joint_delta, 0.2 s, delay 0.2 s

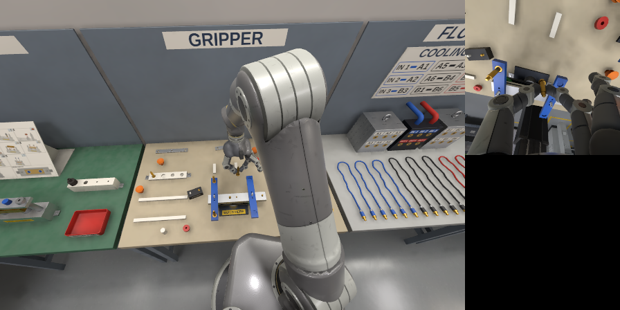R joints -42 30 -16 112 -5 59 67, 456 219 1017, -16 -8 -98, 45 -89 -1, 6, tips 0 -15 175, 30 96 176, 0 15 177, -30 95 176. Torso joints 865. Base. Camera 13 169 1725, 59 10 -80, 17 -99 0

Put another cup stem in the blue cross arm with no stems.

R549503484536510472467494t500506498i500501499m500492497r500500500 B500500500
